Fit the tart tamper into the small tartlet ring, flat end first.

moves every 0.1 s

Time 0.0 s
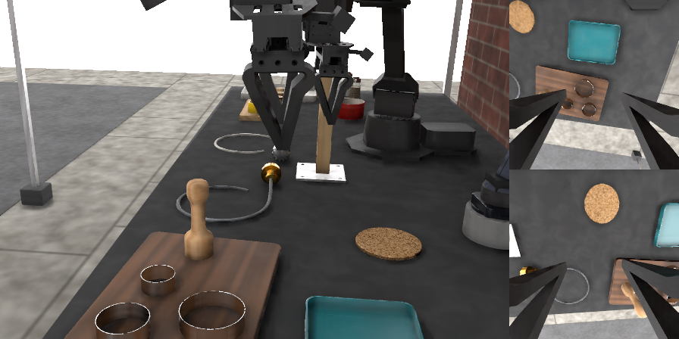C520 R529553449501600501499501400066 L508536362501600500498500400066

R500490500498500501500 L500495500501500502500
L496496508501501503500
L489498520501503505500
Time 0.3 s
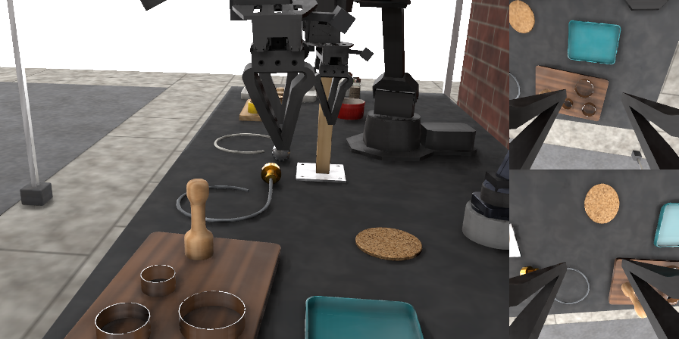C520 R529553449501600502499502400066 L508536362501600500498500400066

L480503537501505506500
L473507552501507508500
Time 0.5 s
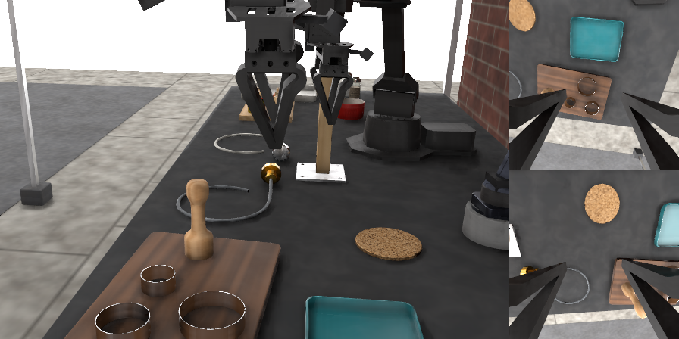C520 R529553449501600502499502400066 L506537367499600500496500400066

L470511561501508508500
L470513564501509509500
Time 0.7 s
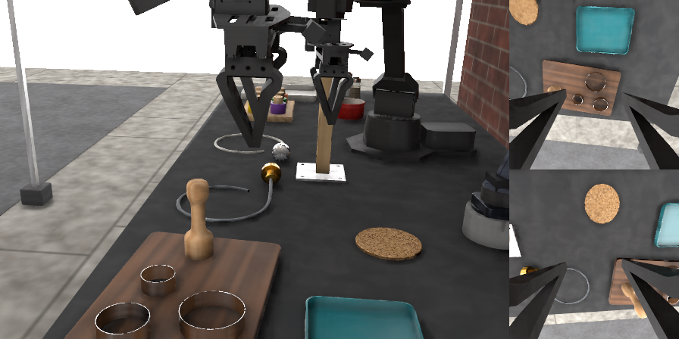C520 R529553449501600502499502400066 L501540376496600500492499400066

L470515564501509509500
L472516563501509509500
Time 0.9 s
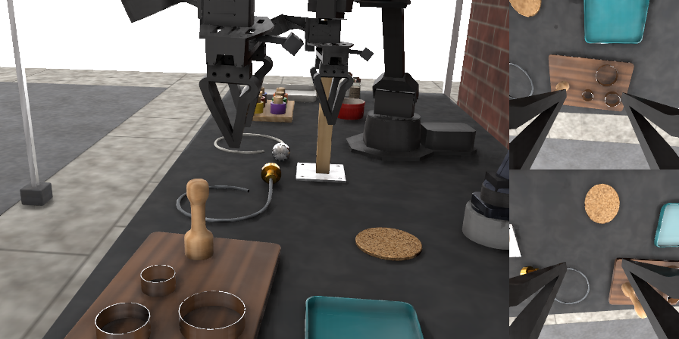C520 R529553449501600502499502400066 L497543386492600500487499401066

L473518562501508509500
L474521560501508509500
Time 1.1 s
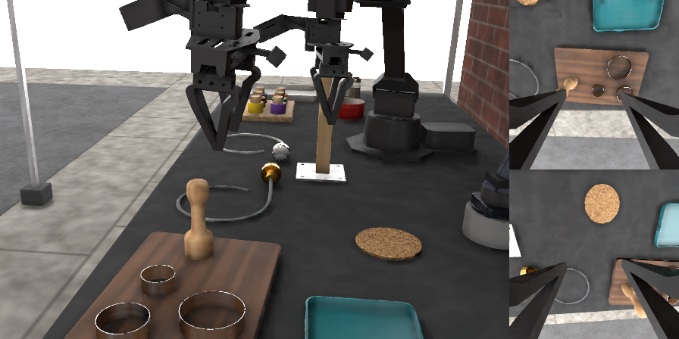C520 R529553449501600502499502400066 L493547396489599500482498402066

L475524559501509509500
L475528557501509509500
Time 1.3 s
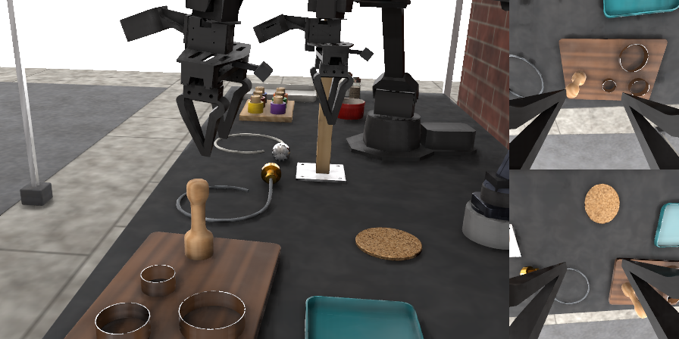C520 R529553449501600502499502400066 L489552405485599500478497403066

L478527549501509508500
L483523538501507507500
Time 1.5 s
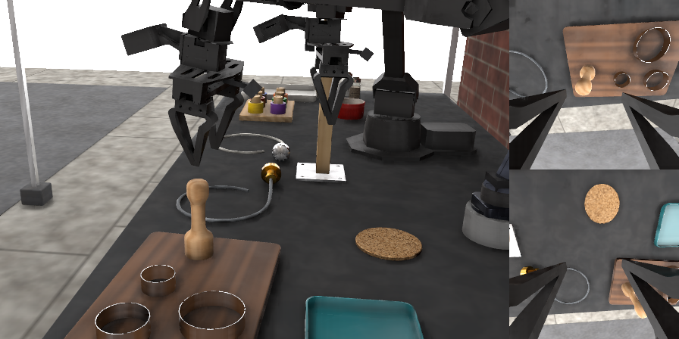C520 R529553449501600502499502400066 L486558413482598501473496404066

L488513524
L492503513501502504500
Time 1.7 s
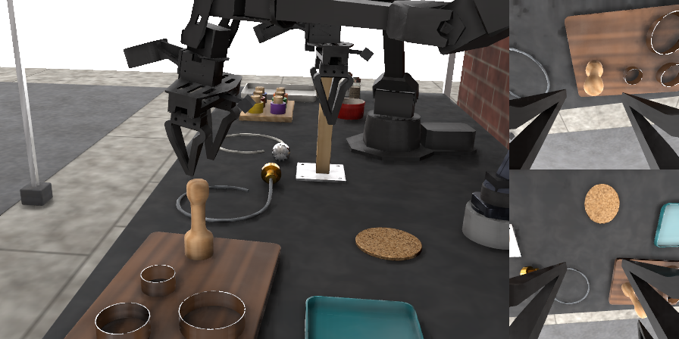C520 R529553449501600502499502400066 L485563418480598501470495405066

hold
hold
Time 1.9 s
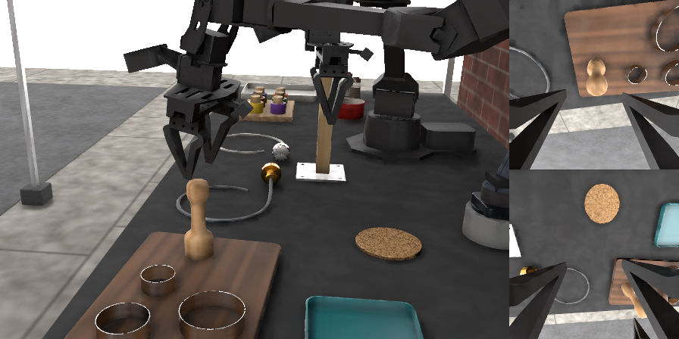C520 R529553449501600502499502400066 L484564419480598501470494405066

L497492503
L496499501
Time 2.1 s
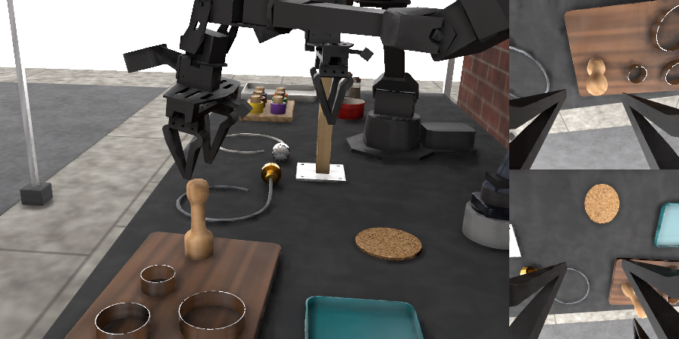C520 R529553449501600502499502400066 L484564419479598501470494405066

L495508498502500501490
L496517496
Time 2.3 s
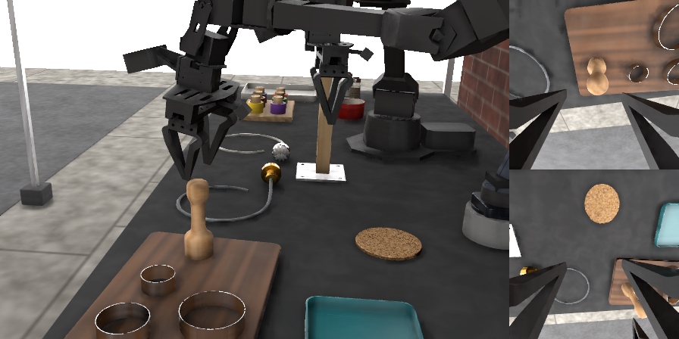C520 R529553449501600502499502400066 L483565419479598501469495405061

L496521496501499500483
L497517497
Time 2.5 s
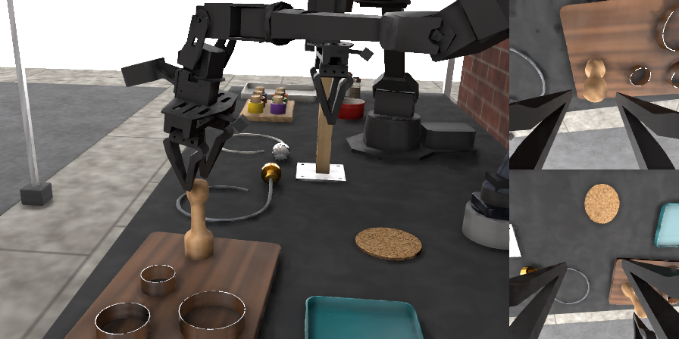C520 R529553449501600502499502400066 L483568418479598501469495405052

L499511499
L500506500
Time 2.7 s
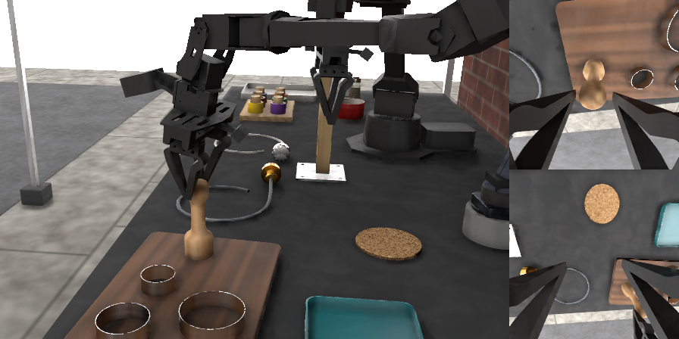C520 R529553449501600502499502400066 L483572418479598501470495405044

hold
hold
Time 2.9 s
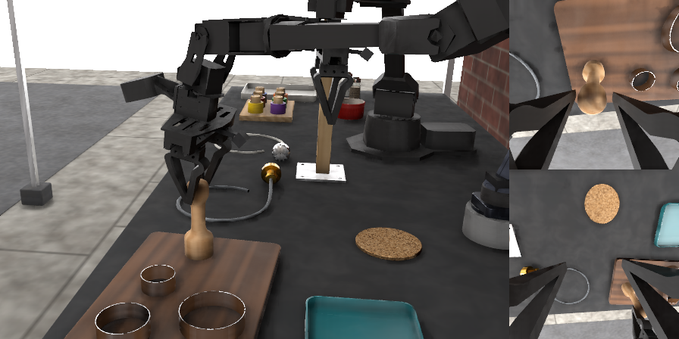C520 R529553449501600502499502400066 L483573418480598501470495405044

L499496501501500501460
L499495501501500501460
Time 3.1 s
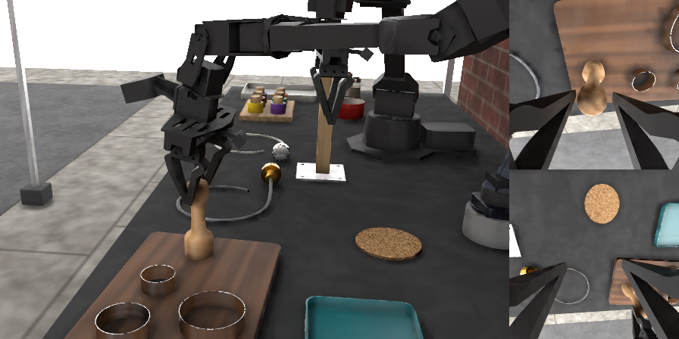C520 R529553449501600502499502400066 L483573418480598501470495405041

L499495501501500501460
hold
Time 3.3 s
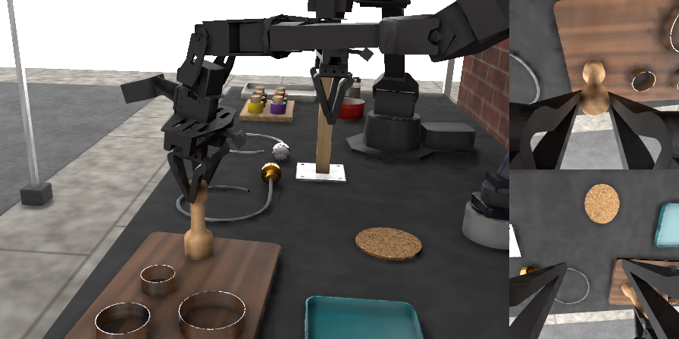C520 R529553449501600502499502400066 L483573418480598501470495405030

hold
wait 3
L498474501503500502500
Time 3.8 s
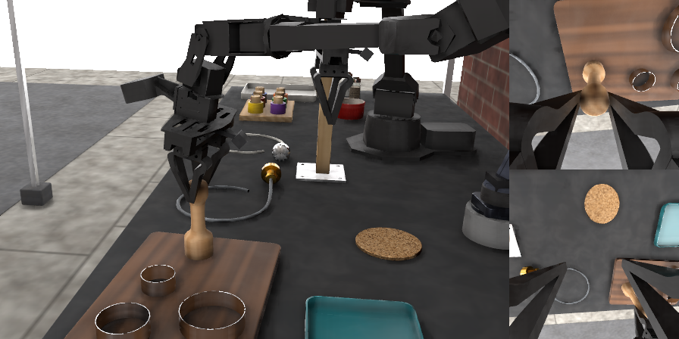C520 R529553449501600502499502400066 L483573418480598501470495405029

L495454498504499503500
L490443482507499501500
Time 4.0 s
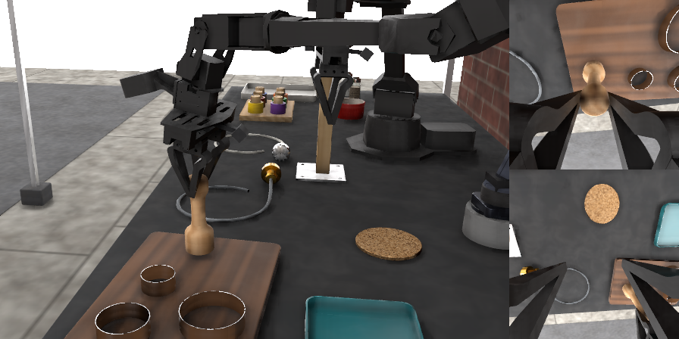C520 R529553449501600502499502400066 L483570418480598501470495405029

L482442463509499498500
L473451444512499496500
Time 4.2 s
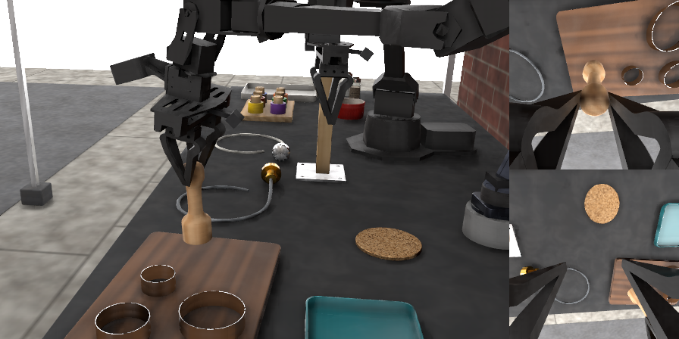C520 R529553449501600502499502400066 L481565412484599504469499405029

L466463435513498496500
L470479442512498497500
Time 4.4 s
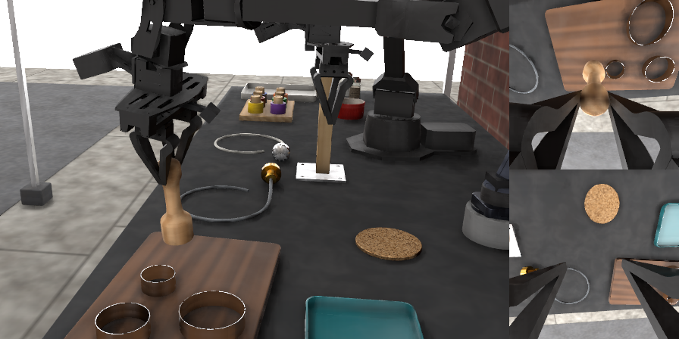C520 R529553449501600502499502400066 L475562401488599510470506405029

L479492457510499498500
L490496479
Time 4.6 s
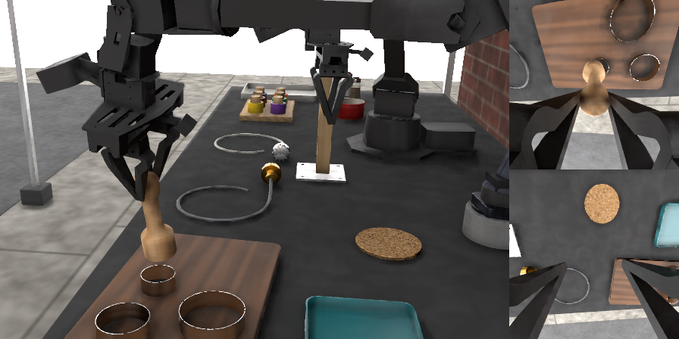C520 R529553449501600502499502400066 L471564393491599513471510405029

L496494493
hold
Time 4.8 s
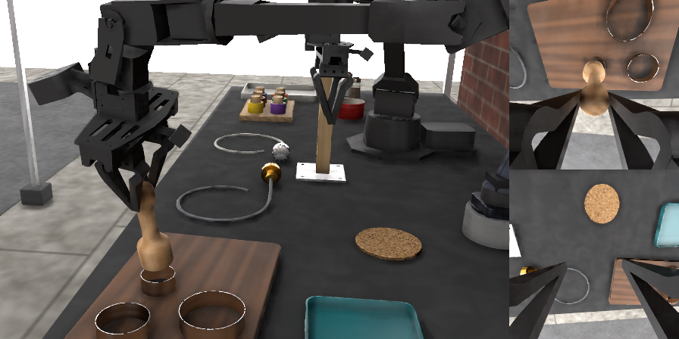C520 R529553449501600502499502400066 L470566392492599515471512405029

hold
L500483501
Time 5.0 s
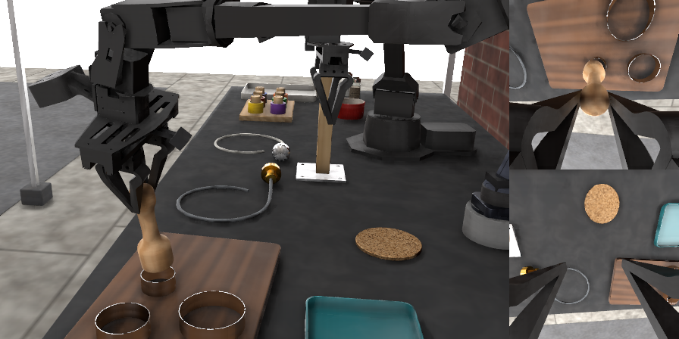C520 R529553449501600502499502400066 L470567393492599515471512405029

hold
L500483501
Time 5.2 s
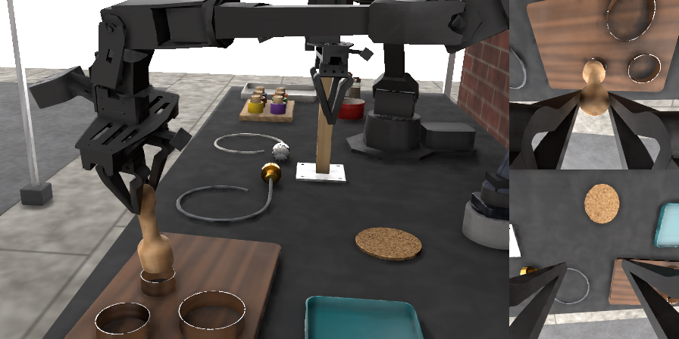C520 R529553449501600502499502400066 L470567393492599515471512405029

L501486502502501504500
L501490503
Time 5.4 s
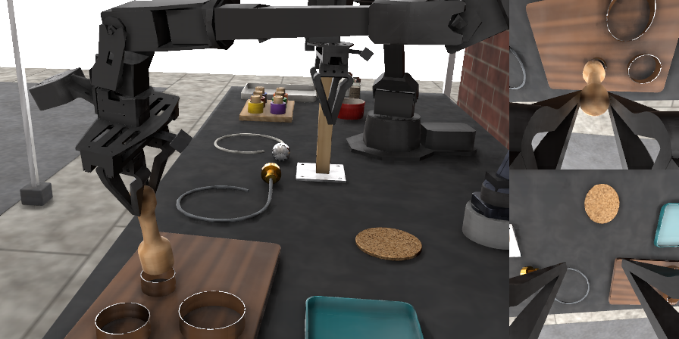C520 R529553449501600502499502400066 L471568392492599515471512405029

L500491501501501504500
L498491499
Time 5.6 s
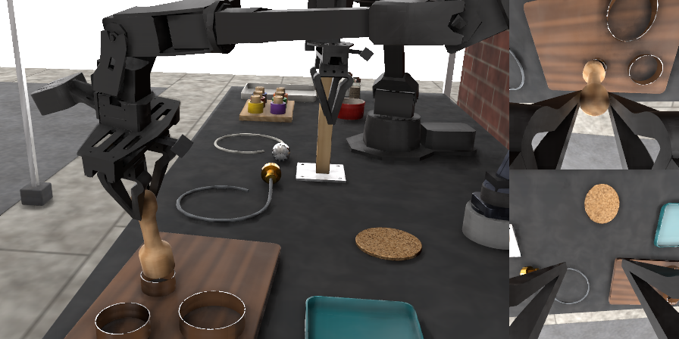C520 R529553449501600502499502400066 L471569393492599515470512405029

L498488499499500505500
L499487501498500507500
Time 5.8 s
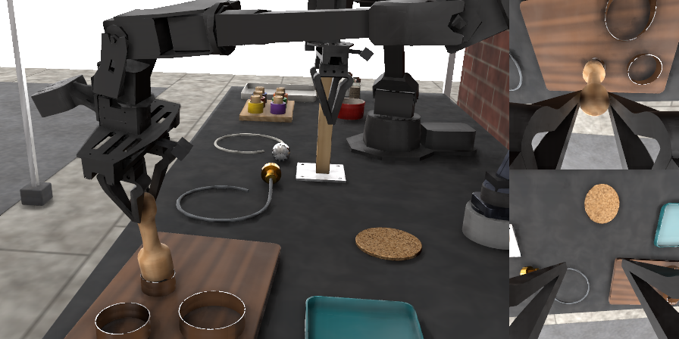C520 R529553449501600502499502400066 L471569392491599514470511405029

L501487505495500509500
L504487509493501511500
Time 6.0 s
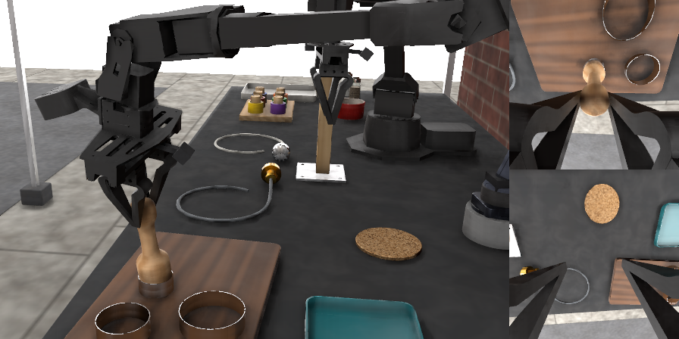C520 R529553449501600502499502400066 L470571392488599509471506405029

L506488511492501511500
L506490511492501511500
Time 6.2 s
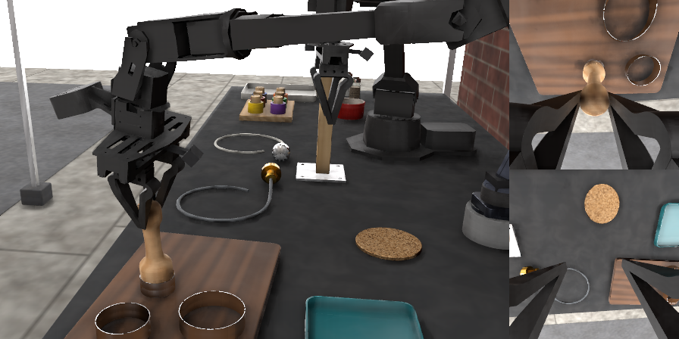C520 R529553449501600502499502400066 L472572394485599504470499405029

L503495508494501508500
L501499505496501506500
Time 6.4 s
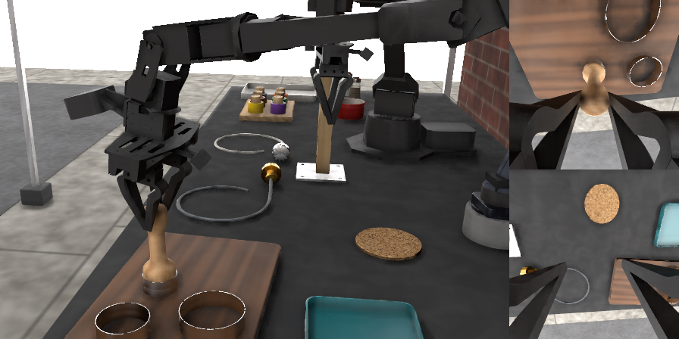C520 R529553449501600502499502400066 L473573396481598500469494405029

L499498502
L498496500499500503500
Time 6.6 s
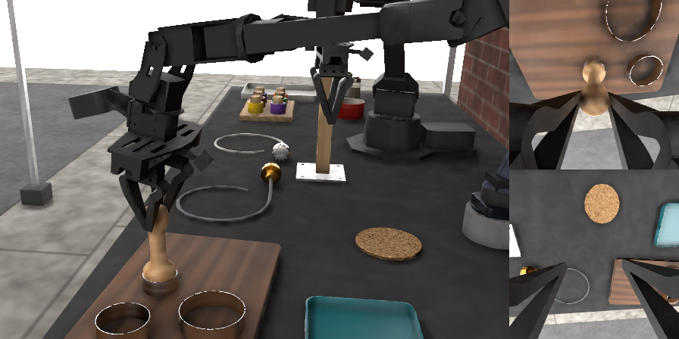C520 R529553449501600502499502400066 L473574396480598499469492405029

hold
hold
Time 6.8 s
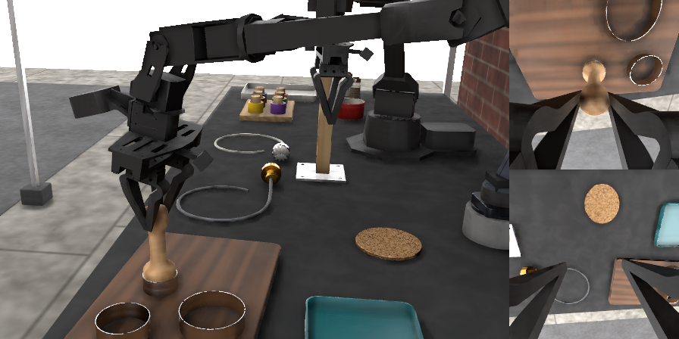C520 R529553449501600502499502400066 L473574396479598498469492405029

L499497499500499501518
hold
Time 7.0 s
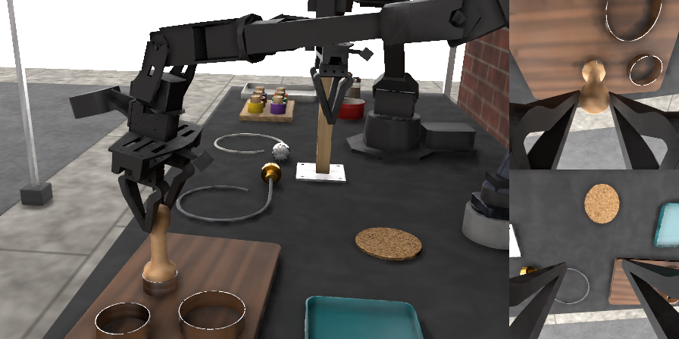C520 R529553449501600502499502400066 L473574396479598498469492405038

L499496499
hold
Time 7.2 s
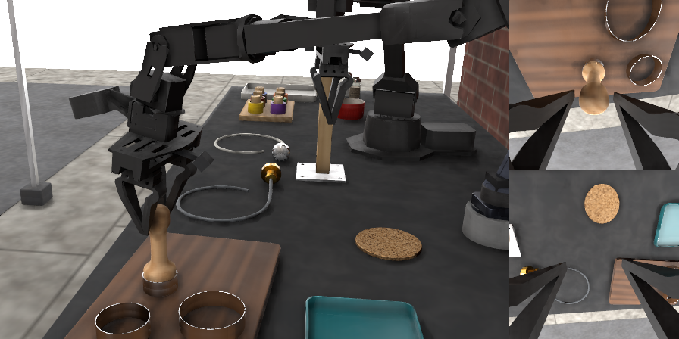C520 R529553449501600502499502400066 L473574396479598498469492405047

L499492499501500501520
L499474498502500502500
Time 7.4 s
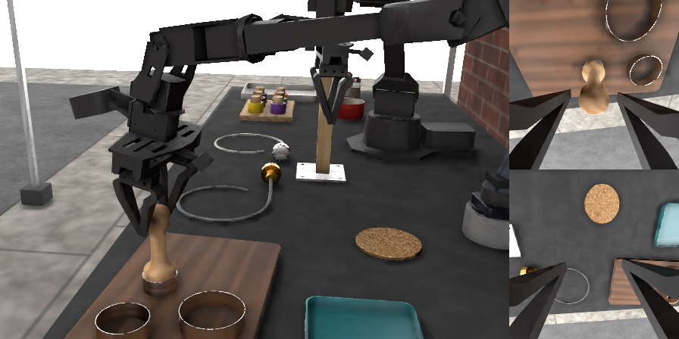C520 R529553449501600502499502400066 L473574396479598498469492405060

L500452497503500504500
L505431494
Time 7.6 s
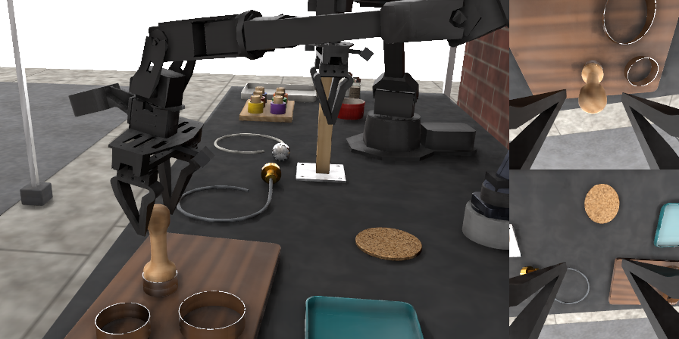C520 R529553449501600502499502400066 L473573395481598497469491405066

L512418490
L521423488504500504500
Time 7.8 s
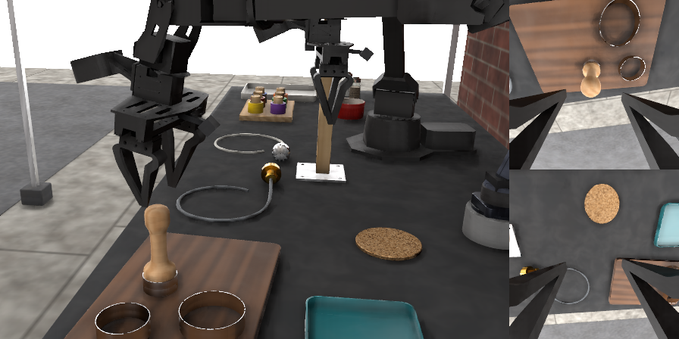C520 R529553449501600502499502400066 L475561394480598498469491405066

L526437487503500503500
L521454490
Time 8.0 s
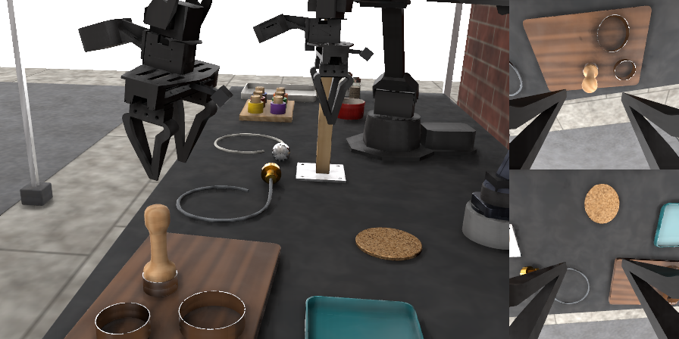C520 R529553449501600502499502400066 L479553391479598498470492405066

hold
hold
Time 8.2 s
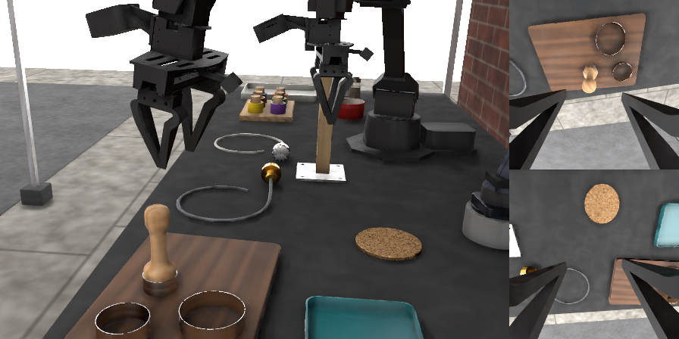C520 R529553449501600502499502400066 L481551391479598499470492405066

hold
hold
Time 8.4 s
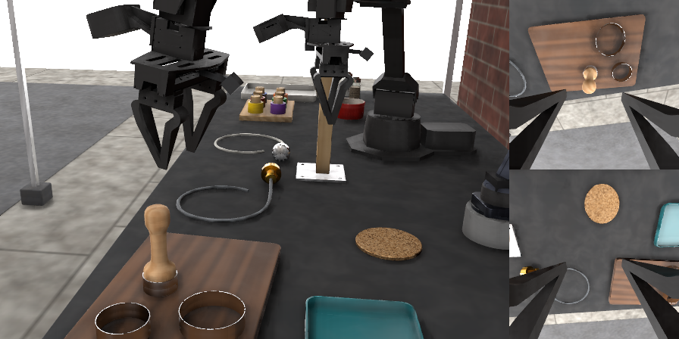C520 R529553449501600502499502400066 L481551391479598498470492405066

hold
hold
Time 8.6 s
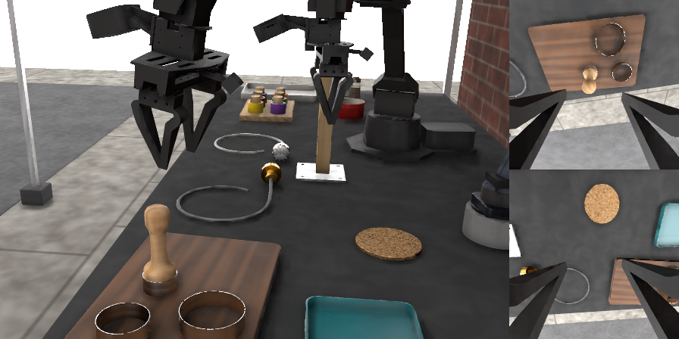C520 R529553449501600502499502400066 L481551391479598498470492405066

hold
hold
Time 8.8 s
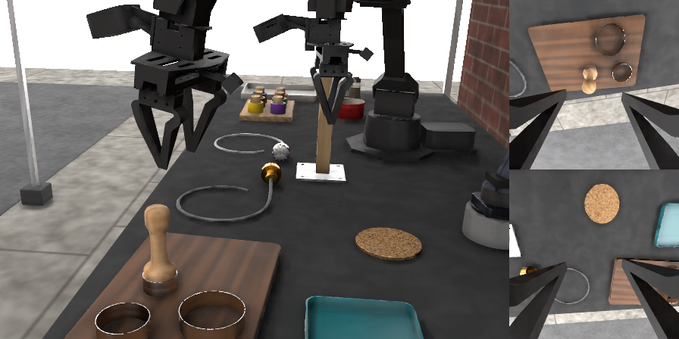C520 R529553449501600502499502400066 L481551390479598498470492405066

hold
hold
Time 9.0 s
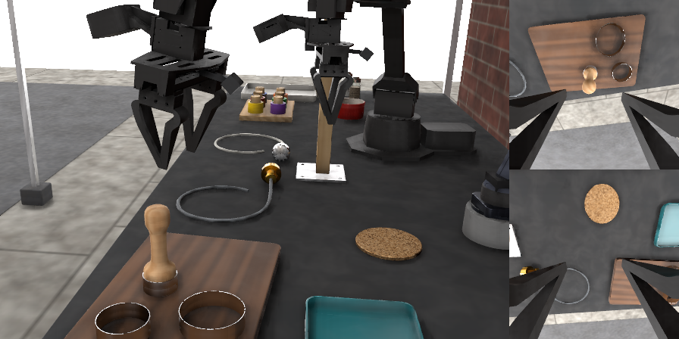C520 R529553449501600502499502400066 L481551390479598498470492405066

done
